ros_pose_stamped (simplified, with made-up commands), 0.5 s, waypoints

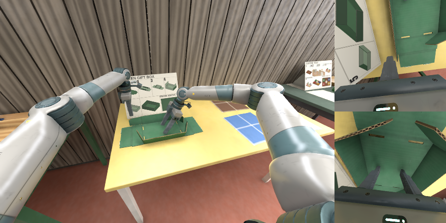R 650 -167 19, 3 46 -89, -100 6 0, 70. L 780 23 78, -1 0 -100, -100 6 1, 0. Base. Head -17 35. Camera 137 -27 520, 78 -24 -58, -30 -95 0
right_pose: {position: {x: 0.6495, y: -0.1667, z: 0.0187}, orientation: {x: -0.667, y: 0.707, z: 0.163, w: 0.172}}
right_gripper: {position: 0.0697}
left_pose: {position: {x: 0.7804, y: 0.0231, z: 0.0778}, orientation: {x: 0.685, y: -0.728, z: -0.002, w: 0.006}}
left_gripper: {position: 0.0000}
base: {forward: 0.0000, left: 0.0000, turn_left: 0.000}
head: {pan: -0.304, tilt: 0.612}

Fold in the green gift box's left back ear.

right_pose: {position: {x: 0.6495, y: -0.1671, z: 0.0066}, orientation: {x: -0.667, y: 0.708, z: 0.161, w: 0.169}}
right_gripper: {position: 0.0699}
left_pose: {position: {x: 0.7796, y: 0.0183, z: 0.0353}, orientation: {x: 0.686, y: -0.728, z: 0.000, w: 0.000}}
base: {forward: 0.0001, left: 0.0000, turn_left: 0.000}
